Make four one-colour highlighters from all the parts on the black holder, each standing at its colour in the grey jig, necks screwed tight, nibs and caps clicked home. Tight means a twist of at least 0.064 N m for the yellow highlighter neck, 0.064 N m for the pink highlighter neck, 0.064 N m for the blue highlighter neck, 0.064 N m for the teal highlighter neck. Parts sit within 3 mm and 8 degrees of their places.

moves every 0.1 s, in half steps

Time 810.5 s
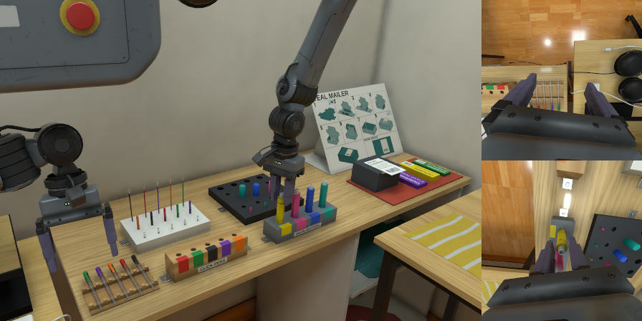C524 R527628475500600500417500556030e554488466 L430615393515597481408507463094e357569341

R500500500500394500500
R500500500500392500500
R500500500500392500500
R500500500500390500500
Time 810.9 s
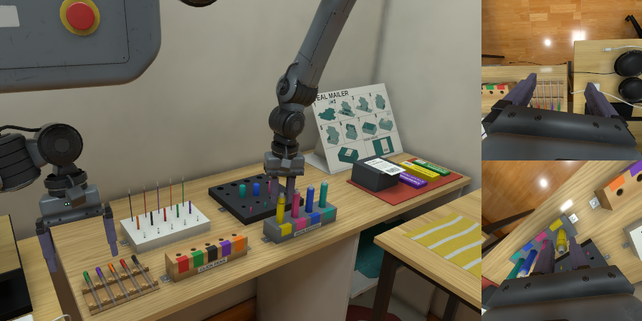C524 R527628475500600500402500478030e554488466 L430615393515597481408507463094e357569341

R500500500500390500500
R500500500500392500500
R500500500500392500500
R500500500500390500500
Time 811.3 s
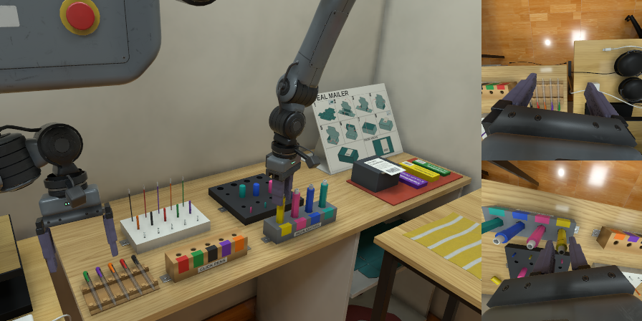C524 R527628476500600500451500413030e553487467 L430615393515597481408507463094e357569341

R500500500500390500500e503500495
R500500500500392500500
R500500500500392500500
R500500500500390500500
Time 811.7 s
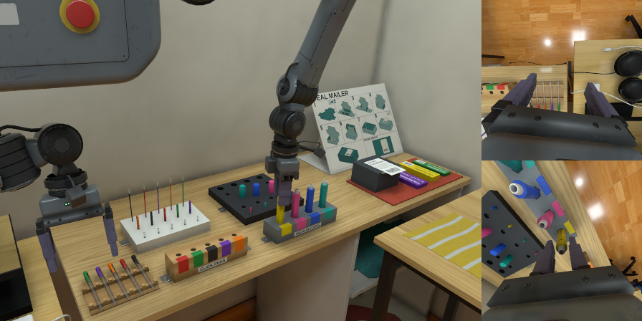C524 R527628475500600500531500405030e554488467 L430615393515597481408507463094e357568341

R500500502500390500500
R500500500500392500500
R500500500502392500500
R500500500502390500500
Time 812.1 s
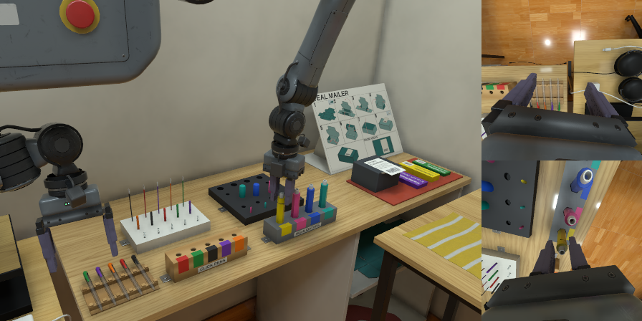C524 R527628476500600500587500450030e553487467 L430615393515597481408507463094e357568341

R500500500500390500500
R500500500500392500500
R500500500500392500500
R500500498500390500500
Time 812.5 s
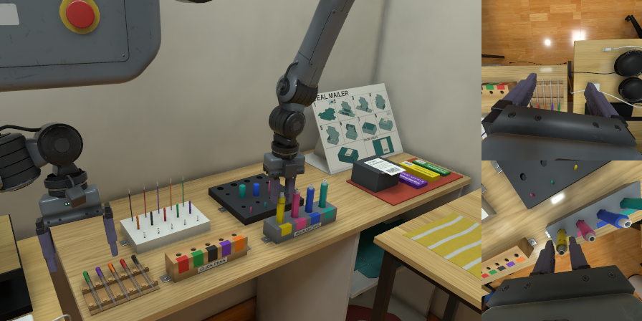C524 R527628476500600500592500540030e553487468 L430615393515597481408507463094e357568341

R500500500500390500500
R500500500500400500482
R502500500500438500500
R500500500500478500500
